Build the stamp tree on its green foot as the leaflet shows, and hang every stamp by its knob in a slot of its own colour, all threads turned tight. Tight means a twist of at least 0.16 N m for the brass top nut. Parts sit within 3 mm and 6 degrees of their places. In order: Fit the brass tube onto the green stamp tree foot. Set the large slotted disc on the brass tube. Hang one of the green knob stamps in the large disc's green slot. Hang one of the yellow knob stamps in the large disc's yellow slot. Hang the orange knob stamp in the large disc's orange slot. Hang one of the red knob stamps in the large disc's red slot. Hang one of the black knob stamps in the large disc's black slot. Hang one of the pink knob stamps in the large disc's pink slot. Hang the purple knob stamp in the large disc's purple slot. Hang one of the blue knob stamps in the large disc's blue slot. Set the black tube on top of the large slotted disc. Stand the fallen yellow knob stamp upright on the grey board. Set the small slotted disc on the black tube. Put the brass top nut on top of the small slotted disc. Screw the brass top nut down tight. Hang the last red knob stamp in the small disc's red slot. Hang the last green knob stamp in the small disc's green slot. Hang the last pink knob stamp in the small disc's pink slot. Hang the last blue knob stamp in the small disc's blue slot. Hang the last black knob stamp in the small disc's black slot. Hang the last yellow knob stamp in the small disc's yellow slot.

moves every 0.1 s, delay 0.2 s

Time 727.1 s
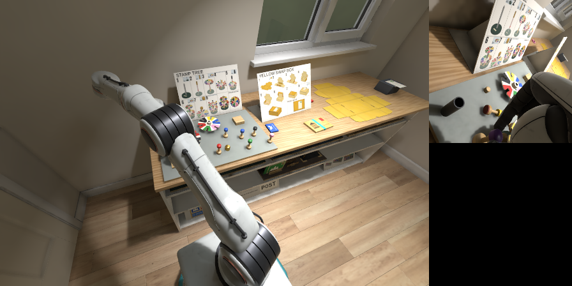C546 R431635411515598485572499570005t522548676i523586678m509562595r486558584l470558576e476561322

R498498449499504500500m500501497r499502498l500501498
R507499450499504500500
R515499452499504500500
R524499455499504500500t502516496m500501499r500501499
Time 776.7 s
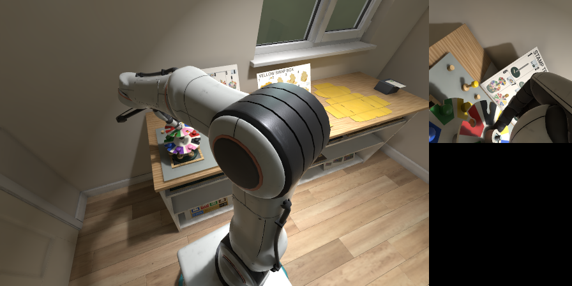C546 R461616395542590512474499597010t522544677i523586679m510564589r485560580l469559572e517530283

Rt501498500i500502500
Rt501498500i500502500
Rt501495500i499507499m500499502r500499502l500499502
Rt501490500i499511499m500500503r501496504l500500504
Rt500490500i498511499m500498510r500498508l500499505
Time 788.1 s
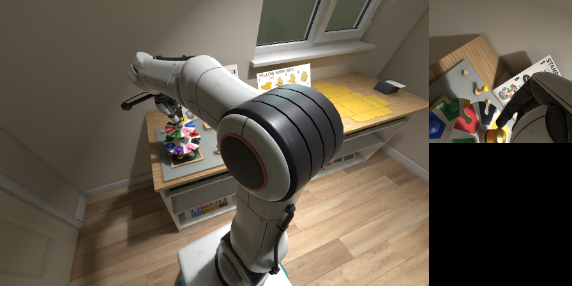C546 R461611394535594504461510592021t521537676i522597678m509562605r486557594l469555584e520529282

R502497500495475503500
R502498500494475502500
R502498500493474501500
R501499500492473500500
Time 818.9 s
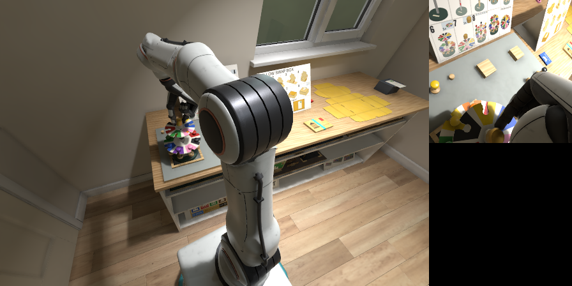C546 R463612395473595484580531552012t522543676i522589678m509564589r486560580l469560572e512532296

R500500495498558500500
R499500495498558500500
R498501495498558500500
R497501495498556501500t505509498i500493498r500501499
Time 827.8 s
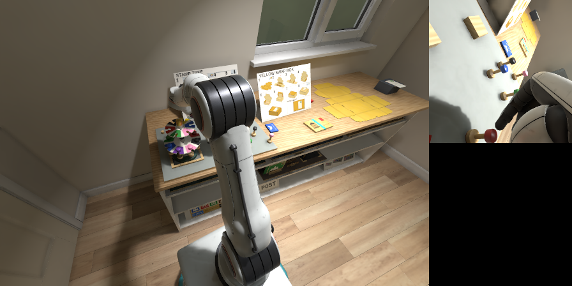C546 R507649394520590462588500547014t521541677i522591679m509562605r486557594l469556585e506541315

Rt500505500i501493500
Rt500501500i500497499
Rt501507498i501492497m500500498r500500499l501500499
R500499499t501513496i502486495m500499495r500500496l501500496
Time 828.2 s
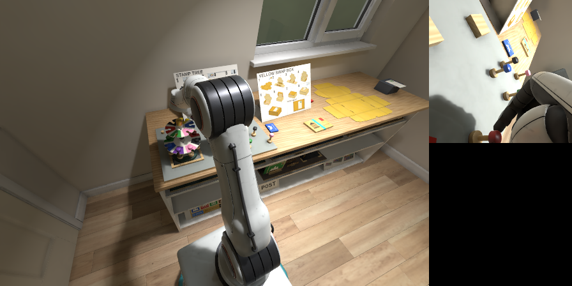C546 R507650395520590462588500547008t521544677i522585679m509562606r486557594l469556585e506541316

R500493499t502519494i503483494
R499485498500499500500m500500495r500500496l501501496
R494473494500497500500i503482494m500500495r500500496l501501496
R488463490500496500500r500500496
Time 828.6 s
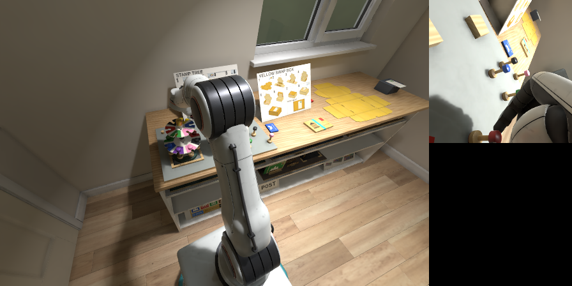C546 R507649394520590462588500547006t521545676i523584678m509562601r486557590l470556581e506541315

R484455486500494500500m500500496r500501496l500501497
R481453484500493500500m500500496r500501496l500501497
R478453482499493500500
R474458479499493500500m500500496r500501496l500501497
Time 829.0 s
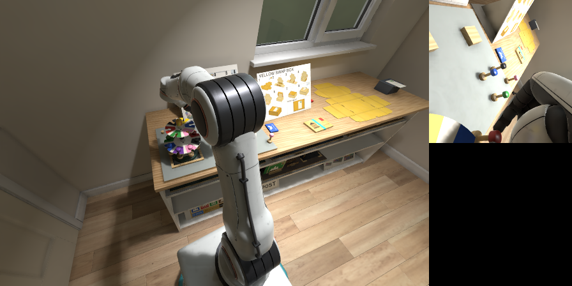C546 R502632390523591464584500554006t521546676i523583678m509562596r486557585l470557577e508537307

R468467475499492500500m500500496l500501497
R463475470499492500500
R460487469499493500500m500501497r499502498
R458495469499493500500
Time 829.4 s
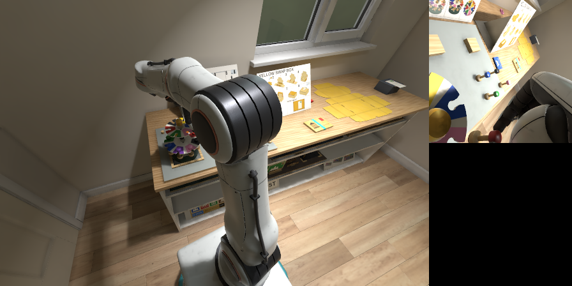C546 R489615381527591468577499563006t521546676i523583678m509562591r486558581l469559573e510533296

R453499474498493500500
R450500481498493500500m500501500r500502499
R448501492499492501500
R449501503499493501500
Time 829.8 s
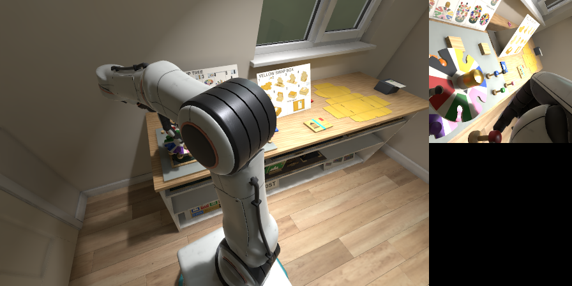C546 R470613369531590471570499572006t521546676i523583678m509563589r486560580l469559573e507532292

R453500516499493501500
R459501527499492501500
R472501535500492502500
R485501539500493502500
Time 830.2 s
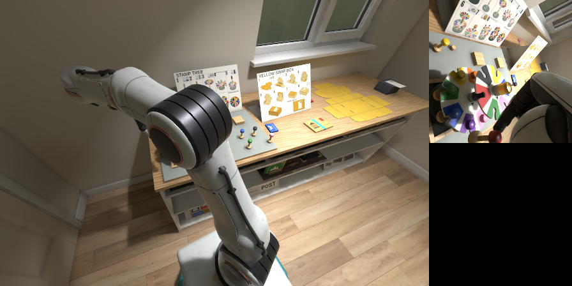C546 R451613371535590474562499578007t521546676i523584678m509564589r486561579l469559572e494538298

R496500531500495502500
R501500520
R502499510501499501500
hold
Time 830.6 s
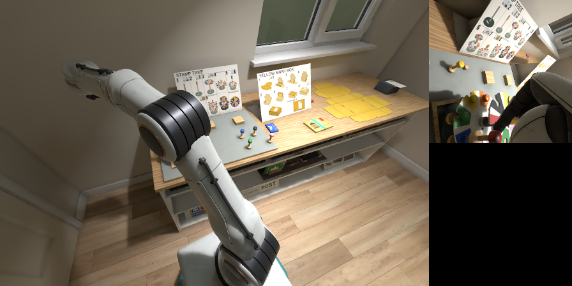C546 R442613386537590476554501584007t521546676i523584678m509564589r486561579l469559572e486544306

hold
hold
hold
hold
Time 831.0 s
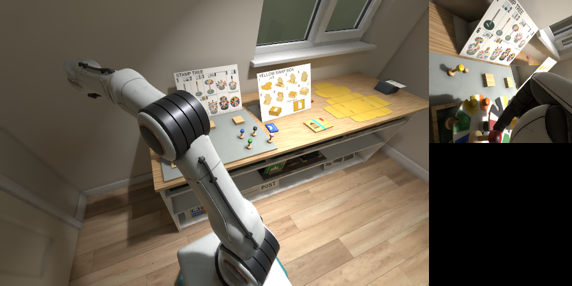C546 R442613388536590477553500585007t521546676i523584678m509564589r486561579l469559572e486545307

R502500500
hold
R502499500
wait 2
R507501501
R512503503
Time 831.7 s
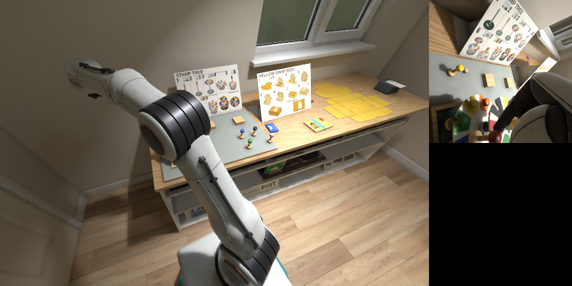C546 R442613388536590477553500585007t521546676i523584678m509564589r486561579l469559572e486545307

R516503504
R517503504
R515503504
R512503504t502513497i502487496
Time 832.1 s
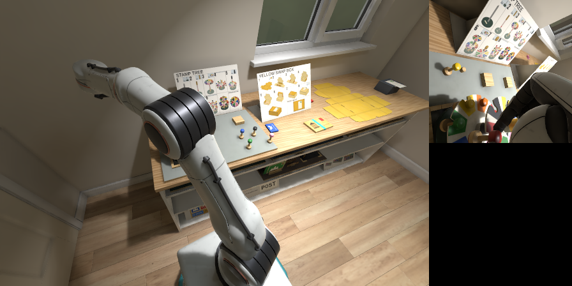C546 R447615390536590477553501585007t521546676i523584678m509564589r486561579l469559572e488543306

R506502501t501504499i501495499
R502500500t500499500i500501500
Rt500499500i500501500
Rt500498500i500502500
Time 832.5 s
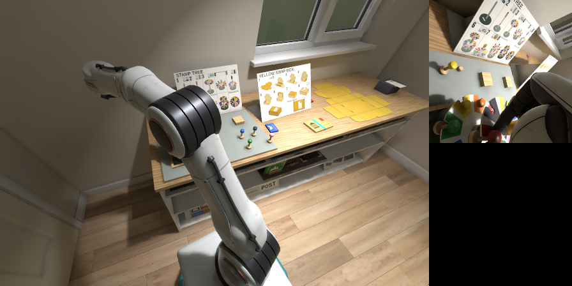C546 R451616391536590477553501585008t522545676i523584678m509564589r486561579l469559572e490542306

Rt500498500i500502500
Rt500495500i499507500m500499502r500499502l500499502
Rt500492500i498513499m500501505l501497504
Rt500494500m500499507r500497508l501498507
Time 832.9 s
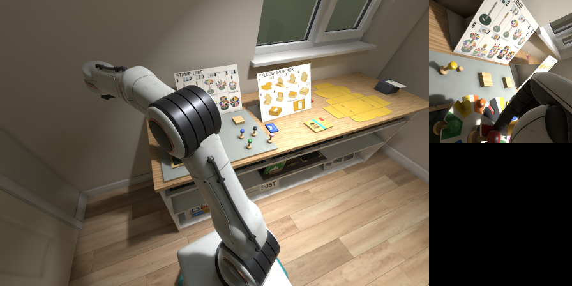C546 R451616391536590477553500585012t521542677i523586678m509564589r486561579l469559572e490542306

Rt500498500i499505500m499498511r500498506l501499505
Rl500499503
Rm500501505r500498505l500500502
Rm500500503l500500502
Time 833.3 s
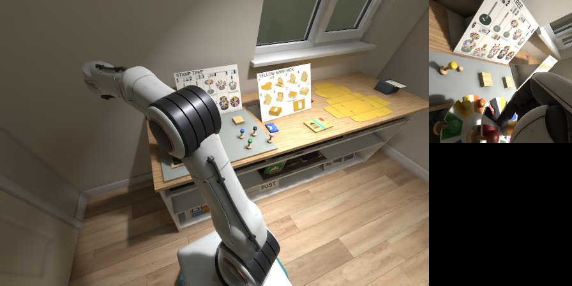C546 R451616391536590477553500585023t521536677i521598678m509562599r486558587l469556579e490542306

Rm500500503r500499504l501500502
Rr500500503l501500502
R501498499m500500502l501500502
R501493499r500501502l500500503
R502486499
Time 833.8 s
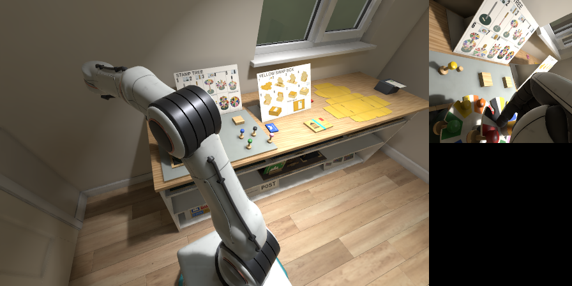C546 R451616391536590477553500585022t521536677i521598678m509562604r486556592l470556582e490542306

R503473500501501501500
R505463500502503502500
R514461500503504503500
R525466501504505504500
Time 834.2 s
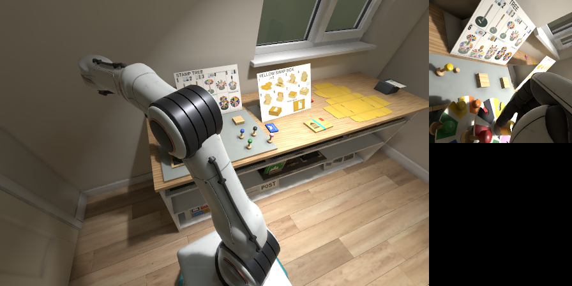C546 R451610391536591477554500584022t521536677i521598678m509561605r486557594l469556585e491541305

R538478503504506504500
R547493504504506504500
R551506505504505503500
R552514504504505503500
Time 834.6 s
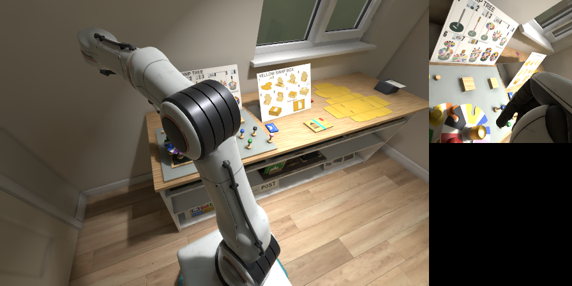C546 R460596392529594480560499580022t521536677i521598678m509561605r486557594l469556585e499537301

R548520504504506503500
R548523504504506503500
R546525504504505503500
R546526503504505503500
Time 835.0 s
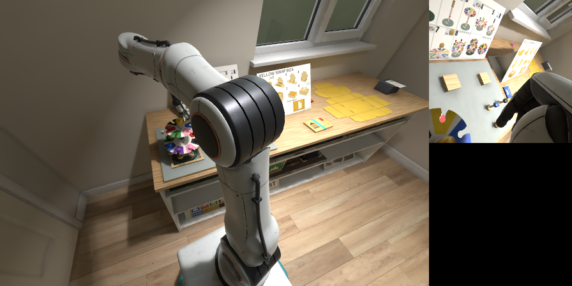C546 R481602395521596483566498575022t521536677i521598678m509561605r486557594l469556585e511532294

R546527503505505503500
R545527504505505503500
R545527504505505503500
R546527504504505503500
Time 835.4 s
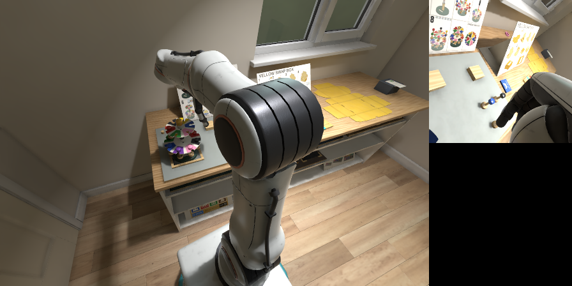C546 R501614397514598487572499569022t521536677i521598678m509561605r486557594l469556585e518530288

R545527503504505503500
R545527504505506503500
R546528504505506503500
R544526503505505502500
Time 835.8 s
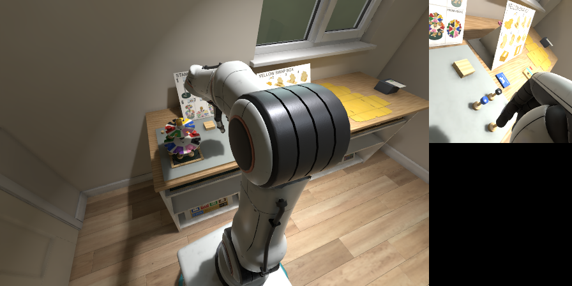C546 R520626399508599491577500564022t521536677i521597678m509561605r486557594l469556585e522530285

R541525503504505502500
R536522503504504502500
R525515502503503501500
R516509500502502500500
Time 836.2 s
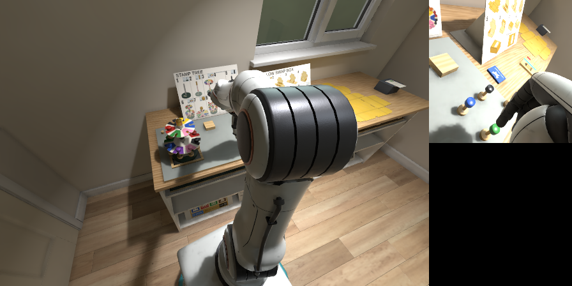C546 R539638401501600496582501557022t521536677i521597678m509561605r486557594l469556585e523530286

R507504501
R502501500
hold
hold
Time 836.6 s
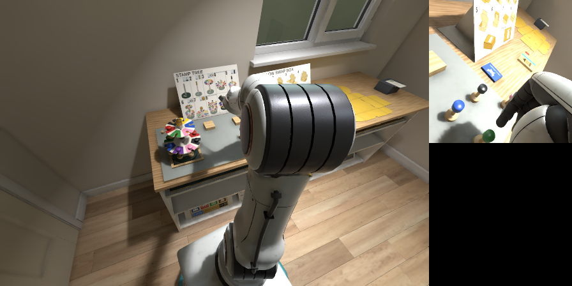C546 R546642401499600499584501555022t521536677i521597678m509561605r486557594l469556585e524530288

hold
hold
R499500500
hold
hold
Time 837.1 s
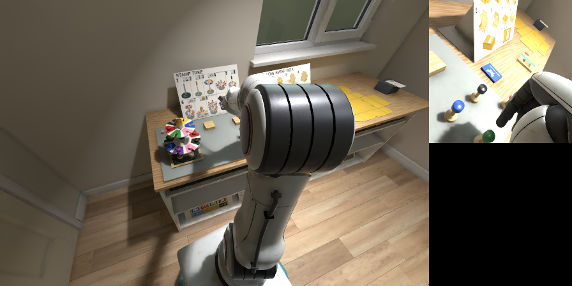C546 R546642401500600499584501555022t521536677i521597678m509561605r486557594l469556585e524530288

hold
R502503500
R503507501t500503500i500496500
R505513503t500505500i500494500
R506516503i500494500
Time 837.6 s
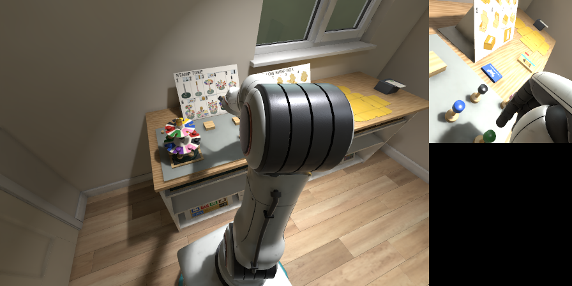C546 R546643402500600499584501555022t521536677i521597678m509561605r486557594l469556585e524530288

R505514502t500504500i500494500
R502509501t500504500i501494500
R500504500t500504500i501493500
Rt500504500i501493500
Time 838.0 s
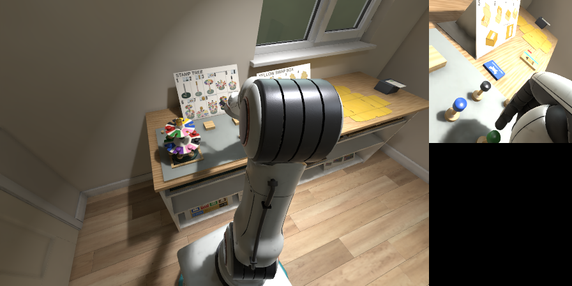C546 R548649403500600499584501555013t522541677i522591678m509561605r486557594l469556585e524531293

Rt500504500i500494500
Rt500503499i500495498
R500499499t500510497i501489496m500500497r499500496l501500497
R498494498t501517495i503484494m500499495
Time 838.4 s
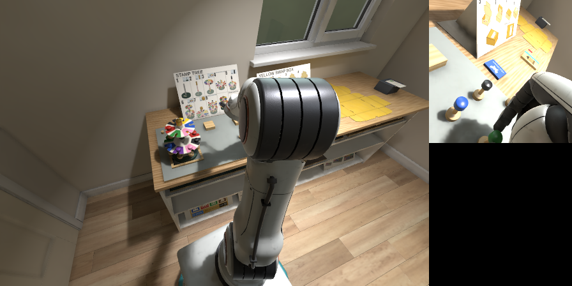C546 R548650403500600499584501555008t522544677i523586679m509562605r486557594l469556585e524531293

R495488497t502518494i503484494m500500495r500500496l501501496
R483483492t502519494i503483494m500500495r500500496l501501496
R470482486t502518495m500500495r500500496
R460482482r500501496l501501497
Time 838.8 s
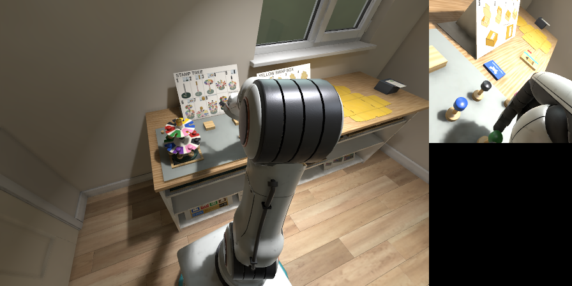C546 R547648403500600499584500555006t521545676i523584678m509561601r486557590l470556581e524530291

R456483480m500500496r500501496l500501497
R454484479m500500496r500501496l500501497
R453483478
R455484479m500500496r500501496l500501497
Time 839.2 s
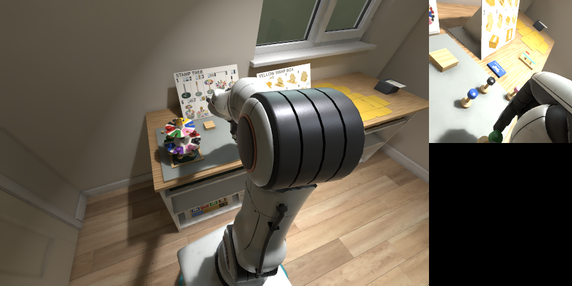C546 R532640396501600500584499554005t521546676i523584678m509562596r486558585l470558577e523529282

R454484479
R453484479m500501497r499502498l500501497
R453483479
R454483479m500502498r499502499
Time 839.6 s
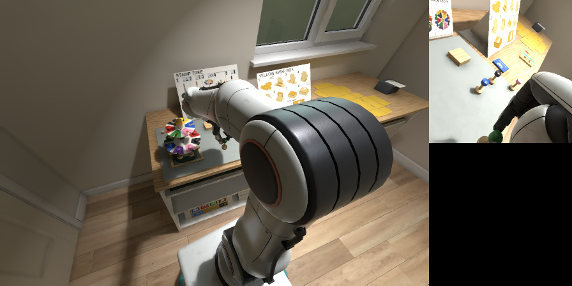C546 R512633386501600501584499554006t521546676i523584678m509562591r486558581l469559573e524529276

R455484479
R454484480
R453483480
R453482483
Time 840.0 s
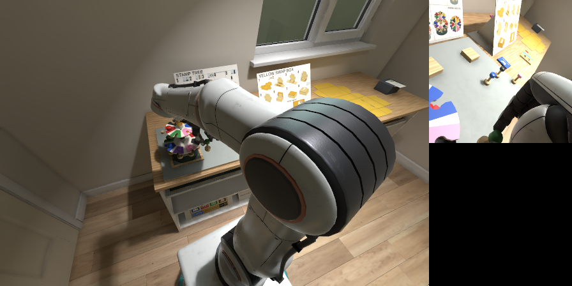C546 R492626377501600501584498554007t521546676i523584678m510564589r486560580l469560572e524529275

R453482488
R456484498
R462485507
R474489511
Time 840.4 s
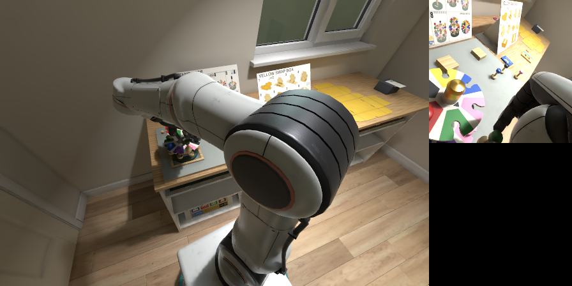C546 R471618370501600501584498554007t521546676i523584678m510564589r486560580l469560572e520529279

R485493510
R495497506
hold
hold
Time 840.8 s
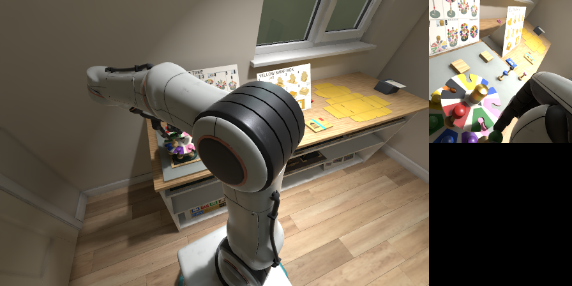C546 R460613373501600500584499554007t521546676i523584678m510564589r486560580l469560572e512530286

hold
hold
R501499500
hold
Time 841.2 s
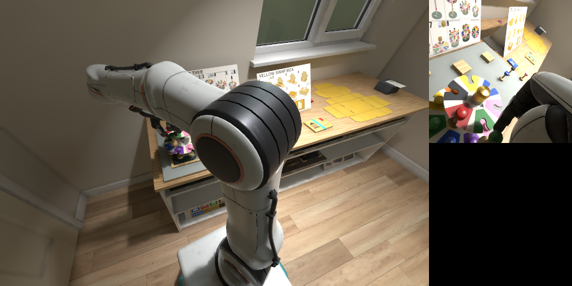C546 R459613374500600500584500555007t521546676i523584678m510564589r486560580l469560572e512531286

R502499500
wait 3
R501501505
R502503511
R503504515
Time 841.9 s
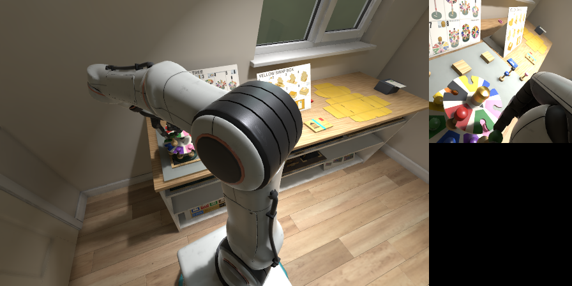C546 R459613374500600500584500555007t521546676i523584678m510564589r486560580l469560572e512530286

R504503516
R504504514
R503503510t502513496i502487496
R502502505t501505499i501496499
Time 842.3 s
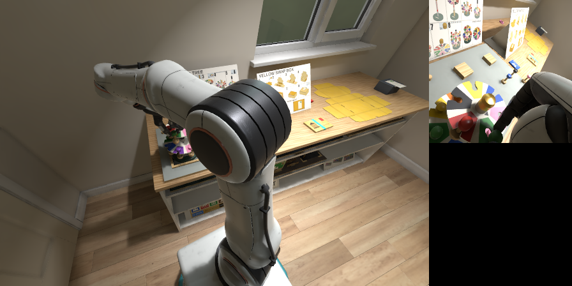C546 R460615380501600499584500555007t521546676i523584678m510564589r486560580l469560572e510531289

Rt500499500i500501500
Rt500499500i500501500
Rt500498500i500501500
Rt500498500i500502500
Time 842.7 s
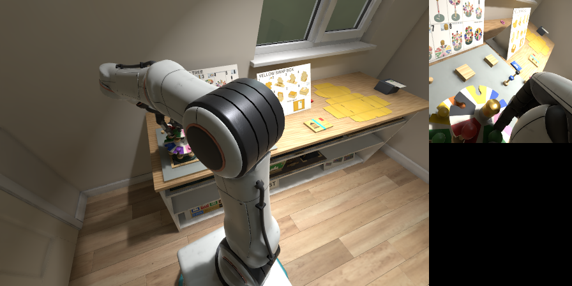C546 R460616383500600499584500555008t522545676i523585678m510564589r486560580l469560572e509532290

Rt500494500i499507500m500499502r500499502l500499502
Rt500492500i499510499m500500503r501496504
Rt500494500m500498510r500498508l501497507
Rt500498500i499504500m500499506r500499506l501498504
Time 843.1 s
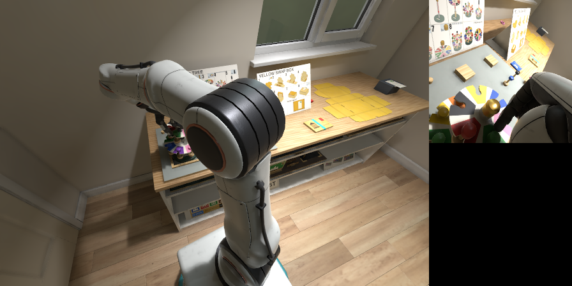C546 R460616383500600500584500555013t521542677i523588678m510564589r486560580l469559572e509532290

Rm499499510r500500504l501498508
R502498500m499500508r500500503
R502493499r500500503l501499506
R504488500r500500503
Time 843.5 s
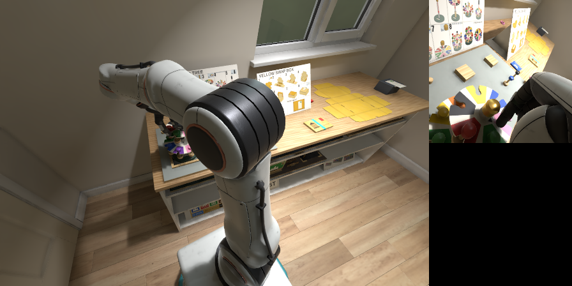C546 R460616383500600500584500555022t521536676i522597678m510562597r486558587l469557578e509532290

R511486502m500500502r500500503
R521489505r500500503
R534494508
R545498511
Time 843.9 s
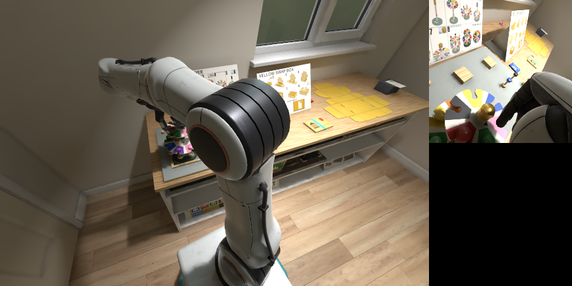C546 R462612383500600500584500555021t521537677i521597678m509562604r486557592l470555584e510531289

R549499512
R551499512
R551499512
R552499512
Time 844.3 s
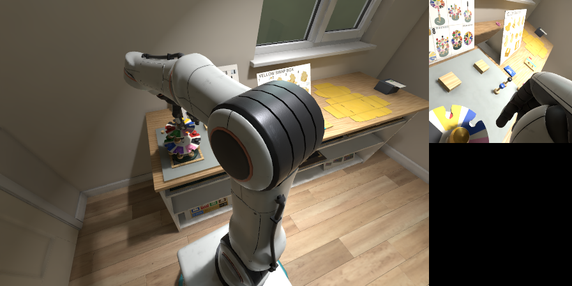C546 R479611388500600499584501555021t521537677i521597678m509561605r486557593l470555585e517530285

R550499512
R551499513
R552500513
R551502513
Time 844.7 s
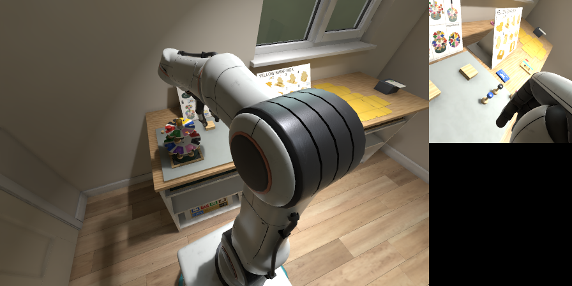C546 R501610393499600499584501555021t521537677i521597678m509561605r486557593l470555585e522529280

R550506512
R549511512
R547515512
R547519512
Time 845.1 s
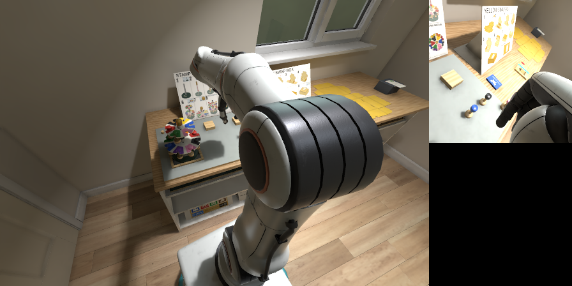C546 R523612399499600498584502555021t521537677i521597678m509561605r486557593l470555585e524529279

R544523511
R543526510
R544528510
R543528511
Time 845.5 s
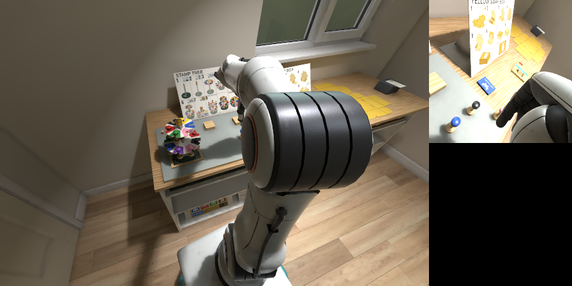C546 R541619404499600498584502555021t521537677i521597678m509562605r486557593l470555585e524529283

R542527511
R541526510
R539525510
R533521509
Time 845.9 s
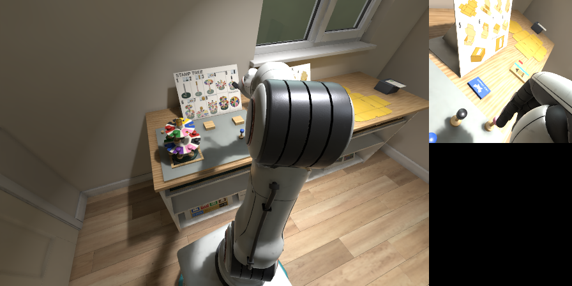C546 R562632409499600498584502555021t521537677i521597678m509562605r486557593l470555585e527531292

R523514506
R513508503
hold
hold
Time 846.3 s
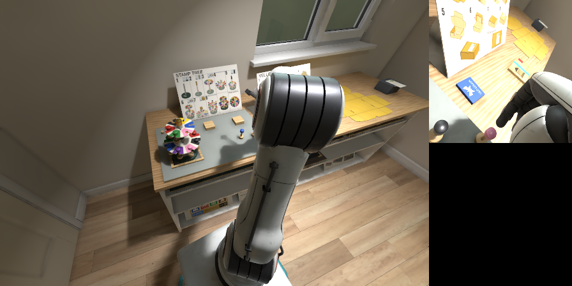C546 R576642413499600498584502555021t521537677i521597678m509562605r486557593l470555585e530533300

hold
hold
hold
hold
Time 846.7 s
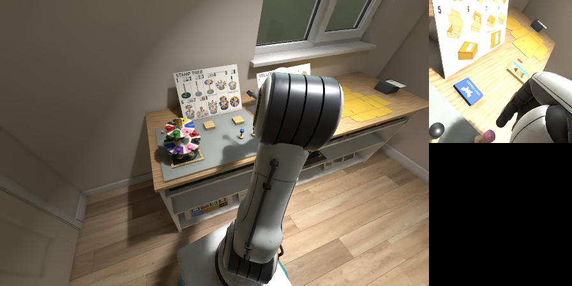C546 R577643413499600499584501555021t521537677i521597678m509562605r486557593l470555585e531533301

hold
R499499499
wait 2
R501503501
R503507502t500502500i500496500
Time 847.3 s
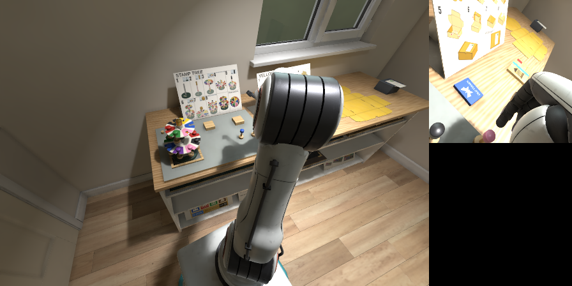C546 R577642413500600499584501555021t521537677i521597678m509562605r486557593l470555585e531533300

R505513502t500505500i500494500
R506516503i500494500
R504514502t500504500i500494500
R502509500t500504500i500494500
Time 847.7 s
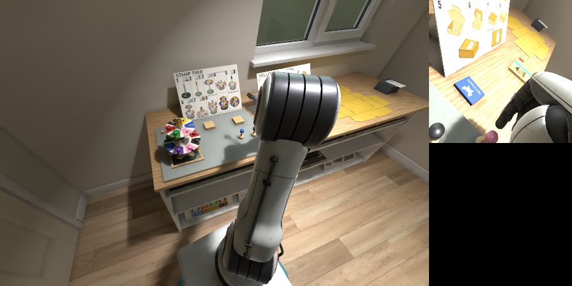C546 R579647414500600499584501555016t521540677i522593678m509562605r486557593l470555585e531534303

R500504499i501493500
Rt500504500i501493500
Rt499504500i500496500
Rt500505499i500493498m500500499r500500499l500500499
